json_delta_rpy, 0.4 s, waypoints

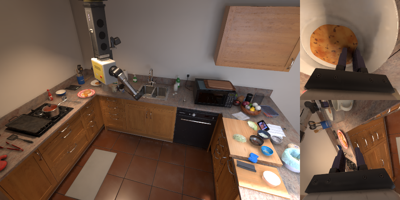R 186 64 192, -15 83 -54, 9 -53 -84, 29. L 255 773 24, 0 0 -100, 69 -72 0, 19. Base. Camera -852 -1722 1280, 59 61 -54, 72 -69 1

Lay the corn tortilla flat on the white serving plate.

{"right": {"position": {"x": 0.0, "y": -0.1, "z": 0.0}}, "left": {"position": {"x": -0.4, "y": 0.3, "z": 2.1}, "rotation": {"roll": 0.1, "pitch": -0.1, "yaw": 0.1}, "grip": 0.28}, "base": {"forward": -0.1, "left": 0.1, "turn_left": 0.0}}
